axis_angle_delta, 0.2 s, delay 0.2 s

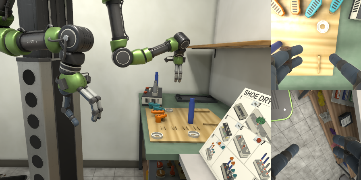R 199 -219 191, 37 0 -93, 93 0 37, 60, tips 0 -39 145, 12 38 146, -12 38 146. L 383 488 229, -1 0 -100, -24 97 1, 46, tips 0 32 146, 12 -31 146, -12 -31 147. Base. Camera 520 -685 396, -32 92 -21, 94 33 1

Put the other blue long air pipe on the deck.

right position: 0.0 0.0 0.0; gripper: 6.0; thumb: 0.0 0.0 0.0; index: 0.0 0.0 0.0; middle: 0.0 0.0 0.0
left position: 6.5 -9.6 -1.3; rotation: -0.08 -0.11 -0.99 4.4; gripper: 4.6; thumb: 0.0 0.0 0.0; index: 0.0 -0.1 0.1; middle: 0.0 0.0 0.0
base: 0.0 0.0 0.0
